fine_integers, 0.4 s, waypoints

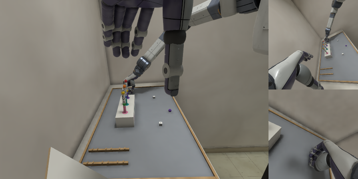R 556 -513 27, 0 0 -100, 96 -28 0, 4, tips 15 35 125, 24 56 125, 6 51 124, -10 40 61, -21 40 55. L 478 151 363, 11 -23 -97, -40 88 -26, 96, tips 15 12 123, 21 -106 124, 4 -106 125, -13 -107 122, -28 -104 102. Base. Camera 493 349 408, 3 -92 -39, -100 -1 -7
55628,-51287,2688,25105,18876,-10,372,1455,3459,12455,2377,5564,12526,579,5100,12430,-992,3996,6114,-2076,3966,5517,47800,15135,36348,-6468,29892,-3903,9600,1503,1198,12309,2109,-10566,12423,397,-10619,12530,-1253,-10690,12154,-2813,-10439,10221,0,0,0

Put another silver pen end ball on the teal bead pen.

55860,-50667,4949,24796,19292,-24,0,1562,4505,12158,2255,5051,12337,564,4825,12293,-983,4106,5653,-2109,4044,5207,47881,15085,36320,-6470,29900,-3895,9600,1502,1196,12309,2111,-10564,12424,395,-10617,12530,-1256,-10692,12153,-2814,-10437,10222,0,19,-1
